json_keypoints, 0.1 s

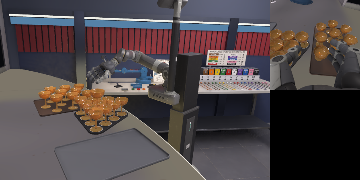R 290 572 203, 14 81 -58, 98 -18 0, 96, tips 0 -60 176, 30 58 178, 0 59 178, -30 58 178. Base. Camera -957 1402 575, 68 -67 -29, -69 -72 3
{"arm": {"points": [273.2, 474.9, 272.5, 233.5, 581.7, 203.6, 347.3, 561.3, 203.3], "thumb": [0.0, -60.2, 176.0], "index": [30.3, 58.3, 177.8], "middle": [0.0, 58.7, 178.3], "ring": [-30.3, 58.5, 178.4]}, "base": [0.0, 0.0, 0.000]}

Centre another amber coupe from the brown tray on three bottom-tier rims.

{"arm": {"points": [316.1, 459.0, 265.1, 281.6, 567.5, 196.0, 394.5, 542.2, 196.6], "thumb": [0.0, -59.7, 175.9], "index": [30.3, 58.2, 177.7], "middle": [0.0, 58.4, 178.3], "ring": [-30.3, 58.4, 178.5]}}
